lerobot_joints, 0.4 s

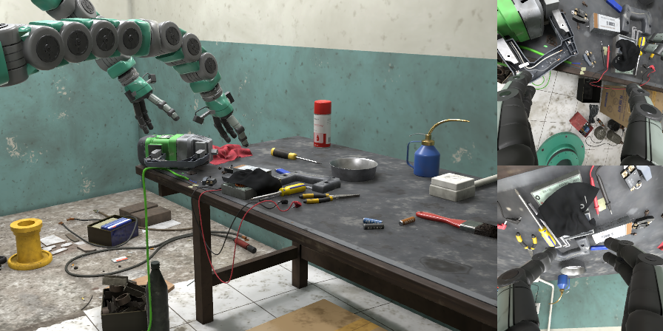R joints -30 27 7 3 -14 19 -62, 931 31 159, 49 -4 -87, 13 99 3, 66, tips 0 -42 145, 12 41 147, -12 41 147. L joints 7 16 4 20 32 10 64, 807 247 192, 46 -25 -85, 12 -93 34, 126, tips 0 76 145, 12 -74 147, -12 -74 147. Camera -92 -1377 530, 58 77 -25, 80 -61 -1
{"right_j1.pos": -30.4, "right_j2.pos": 26.9, "right_j3.pos": 7.5, "right_j4.pos": 3.5, "right_j5.pos": -14.2, "right_j6.pos": 19.4, "right_j7.pos": -62.1, "right_grip.pos": 53, "right_thumb_x.pos": 0.0, "right_thumb_y.pos": -42.3, "right_thumb_z.pos": 145.3, "right_index_x.pos": 11.5, "right_index_y.pos": 41.2, "right_index_z.pos": 146.9, "right_middle_x.pos": -11.5, "right_middle_y.pos": 41.1, "right_middle_z.pos": 146.9, "left_j1.pos": 6.5, "left_j2.pos": 16.0, "left_j3.pos": 3.9, "left_j4.pos": 20.1, "left_j5.pos": 31.5, "left_j6.pos": 10.3, "left_j7.pos": 63.8, "left_grip.pos": 100, "left_thumb_x.pos": 0.0, "left_thumb_y.pos": 75.6, "left_thumb_z.pos": 145.2, "left_index_x.pos": 11.5, "left_index_y.pos": -74.5, "left_index_z.pos": 146.5, "left_middle_x.pos": -11.5, "left_middle_y.pos": -73.6, "left_middle_z.pos": 146.9}

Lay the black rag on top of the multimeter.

{"right_j1.pos": -30.9, "right_j2.pos": 21.1, "right_j3.pos": 9.8, "right_j4.pos": 11.5, "right_j5.pos": -24.7, "right_j6.pos": 14.5, "right_j7.pos": -56.9, "right_grip.pos": 53, "right_thumb_x.pos": 0.0, "right_thumb_y.pos": -42.5, "right_thumb_z.pos": 145.6, "right_index_x.pos": 11.5, "right_index_y.pos": 41.3, "right_index_z.pos": 146.8, "right_middle_x.pos": -11.5, "right_middle_y.pos": 40.9, "right_middle_z.pos": 147.0, "left_j1.pos": 6.5, "left_j2.pos": 16.0, "left_j3.pos": 3.9, "left_j4.pos": 20.1, "left_j5.pos": 31.5, "left_j6.pos": 10.2, "left_j7.pos": 63.9, "left_grip.pos": 100, "left_thumb_x.pos": 0.0, "left_thumb_y.pos": 75.7, "left_thumb_z.pos": 145.1, "left_index_x.pos": 11.5, "left_index_y.pos": -74.6, "left_index_z.pos": 146.4, "left_middle_x.pos": -11.5, "left_middle_y.pos": -74.3, "left_middle_z.pos": 146.7}
